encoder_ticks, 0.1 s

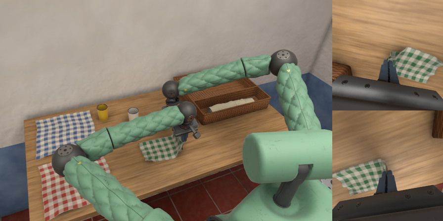R joints 113 31 -120 103 -66 78 70, 733 -108 85, -19 -7 -98, -15 -98 10, 3. L joints 87 24 -86 117 79 -87 84, 636 -94 86, 16 -13 -98, 16 98 -10, 2. Torso joints 537. Base. Camera -130 466 1019, 67 -40 -63, -48 -87 4
3339,2404,683,3216,1301,2941,2849,3,3036,2326,1074,3382,2943,1057,3004,2,537,0,0,2048

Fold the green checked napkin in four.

3340,2400,683,3214,1303,2945,2851,1,3036,2331,1077,3386,2945,1059,3002,1,538,0,0,2048
